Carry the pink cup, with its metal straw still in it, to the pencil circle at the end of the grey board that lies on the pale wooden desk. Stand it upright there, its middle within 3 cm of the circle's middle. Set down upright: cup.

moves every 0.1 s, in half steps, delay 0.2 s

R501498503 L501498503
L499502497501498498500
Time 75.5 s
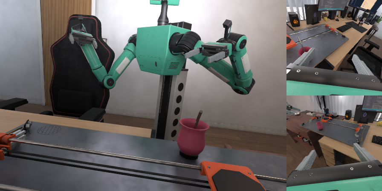C514 R421497483543538418415489449110e439557548 L550503415418538458452493587110e650533494

L498506487503494497500e498500480
R499498504 L495514471509488492500e492508455
L492524453513480487500e483514431
L491532444516474484500e487498424
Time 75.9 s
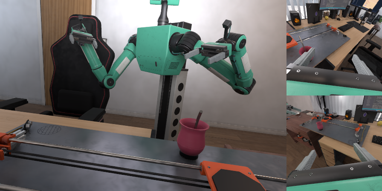C514 R421497483543538418415489449110e439557548 L549505412421542456448491585110e649533490

L490534440516472484500e493482424
L491536442516474484500e486484422
L491536442516474482500e485478417
L491538442518472483500
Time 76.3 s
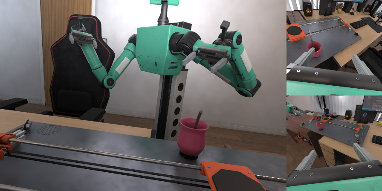C514 R421497483543538418415489449110e439557548 L547512399435556448432489573110e646532474

L491538442518472483500
L493540445516472482500
L492542447516474482500
L493546451516474482500
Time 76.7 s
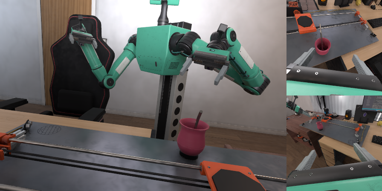C514 R421497483543538418415489449110e439557548 L545521386454570445418491556110e644523457

L492548453518472483500
L493548458516474484500
L495546465513476485500
L497538476512482489500
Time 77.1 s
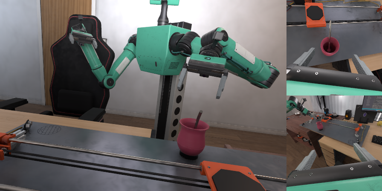C514 R421497483543538418415489449110e439557548 L543532376474581447408496538110e639511443

L500526487509486492500
L499514496504492495500
hold
hold
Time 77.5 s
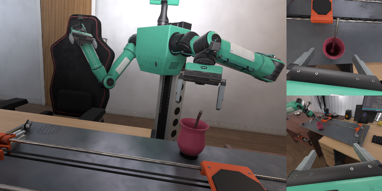C514 R421497483543538418415489449110e439557548 L543539372485586450404500528110e636505436

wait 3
L501496504
hold
L501496504
L499496504
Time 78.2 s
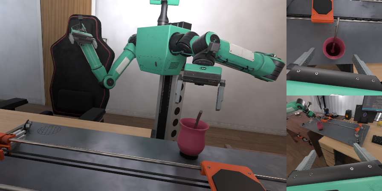C514 R421497483543538418415489449110e439557548 L543539372486586450404500528110e636505436

hold
L499500502
L501508498e499488496
L499520491
L495538482
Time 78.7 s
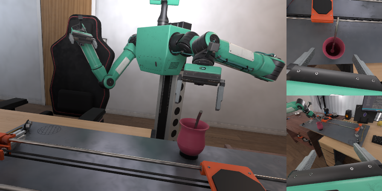C514 R421497483543538418415489449110e439557548 L543539372486586450404500528110e636504436

L494552475
L493558470500500500500
L490554472
L491544476
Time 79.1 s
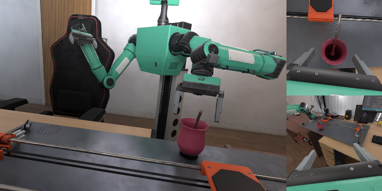C514 R421497483543538418415489449110e439557548 L542548367486586451404500528110e635503434

L494534481e486494485
L496522486
L498514493
hold
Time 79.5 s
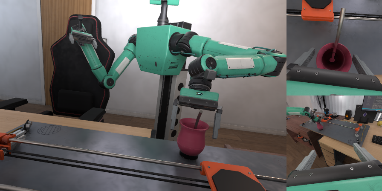C514 R421497483543538418415489449110e439557548 L540558362486586451404500528110e631500430

L499500502
hold
hold
L501496503500500500495
hold
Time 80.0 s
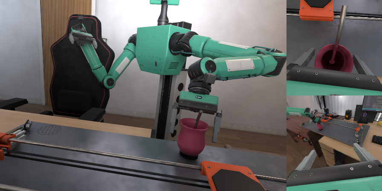C514 R421497483543538418415489449110e439557548 L540560361486586451404500528110e631499429

L501496503500500500495
hold
L499498502500500500495
hold
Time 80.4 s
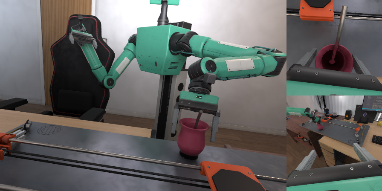C514 R421497483543538418415489449110e439557548 L540559361486586451404500528100e631499429

L501498503500500500495
L501496504
L501496504500500500495
hold
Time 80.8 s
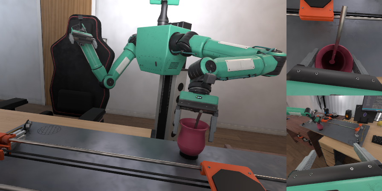C514 R421497483543538418415489449110e439557548 L540560361486586451404500528090e631499429

L499496502500500500495
hold
hold
L501498503e503518505
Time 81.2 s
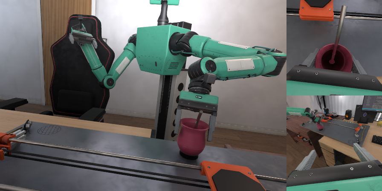C514 R421497483543538418415489449110e439557548 L540559361486586451404500528083e631499429

L501498503499500502495e501534509
Le499542510
Le495542509
Le494548511
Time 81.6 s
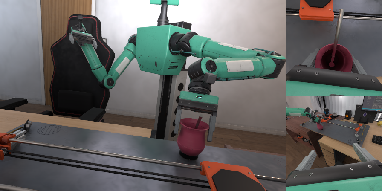C514 R421497483543538418415489449110e439557548 L540559361486586451404500528083e631505431

L501498503e492552512
Le489558515
Le484562516
Le480564517
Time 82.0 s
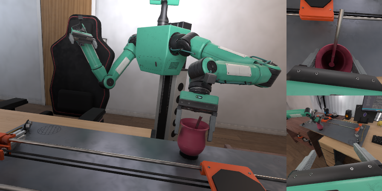C514 R421497483543538418415489449110e439557548 L540559361486586451404500528083e630516434

Le477566518
L499492502e482546511
L501480503e489518501
L494460504
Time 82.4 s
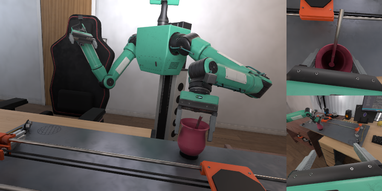C514 R421497483543538418415489449110e439557548 L540559361486586451404500528083e626528437

L480442508
L454440512500502500500
L425450518500506500500
L407466520500508500500e450460440
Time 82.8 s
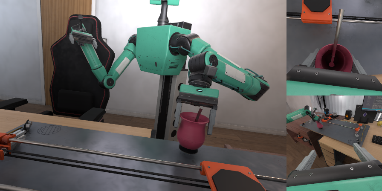C514 R421497483543538418415489449110e439557548 L537551362485586451404500528083e623524432

L400482522500512500500e440476445
L396492523500514500500
L395496525499514502500
L391496525499516502500
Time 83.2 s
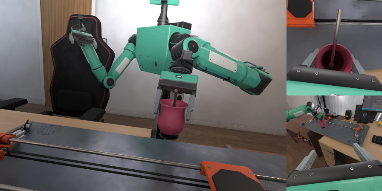C514 R421497483543538418415489449110e439557548 L518546365483586452406501534083e611519421

L391496525499516502500
L391494525499516502500
L393496524499516502500
L393496524500516500500e395534493
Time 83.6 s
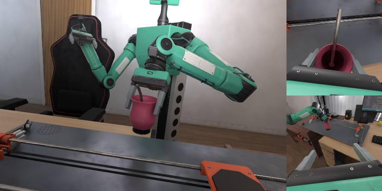C514 R421497483543538418415489449110e439557548 L496546370478586454410500544083e591529416

L395496525500514500500e394528497
L393496524499514502500
L393496526499514502500
L395496527499516502500
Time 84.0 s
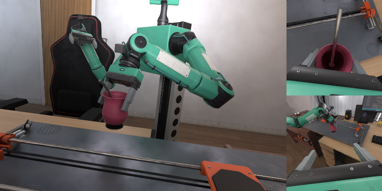C514 R421497483543538418415489449110e439557548 L473546374473586457415500553083e569534415

L395494527500516500500
L395496525500514500500
L393496524499514502500
L395498525499514502500
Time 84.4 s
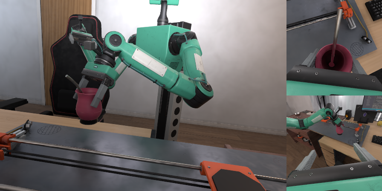C514 R421497483543538418415489449110e439557548 L451546379469586460422500562083e549534416

L398500523499512502500
L408512523499508502500e416496525
L422526519
L445536514500502500500
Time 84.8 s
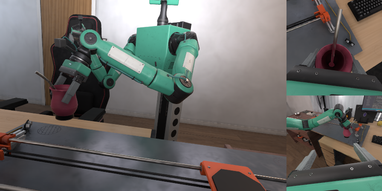C514 R421497483543538418415489449110e439557548 L428546383465586463428500569083e531532419

L470540509e482494505
L488536505e501494496
L500526500e505500497
L501516503
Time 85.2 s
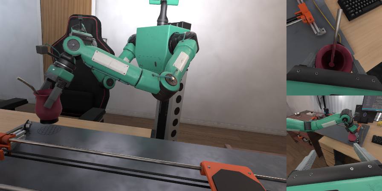C514 R421497483543538418415489449110e439557548 L418554385465586463429500570083e526532421

hold
L501498503
hold
hold
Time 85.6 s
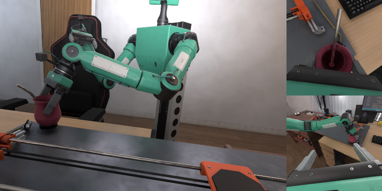C514 R421497483543538418415489449110e439557548 L418558385464586464429500570083e526532421

hold
hold
hold
L504496501
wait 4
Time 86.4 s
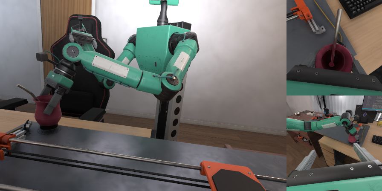C514 R421497483543538418415489449110e439557548 L418558385464586464429500570083e527533421

L499502502
L499506502
L501508503
L501508503
L501508503
L501510503
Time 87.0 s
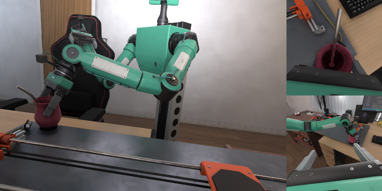C514 R421497483543538418415489449110e439557548 L418559385464586464429500570083e527533422

L501496503
hold
hold
hold
